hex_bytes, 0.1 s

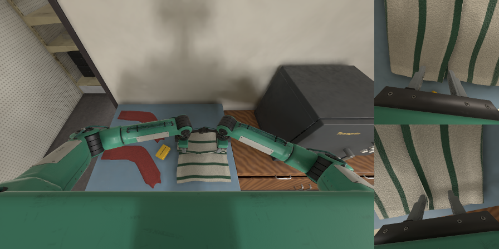R 175 708 353, 0 100 1, 5 -1 100, 50. L -17 705 352, 1 100 0, -4 0 -100, 50. Base. Head 0 54. Camera 1569, 0 81 58, 100 0 0

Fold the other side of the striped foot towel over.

7EF75B7848008008008C18108A27838008008008BA800800800800800
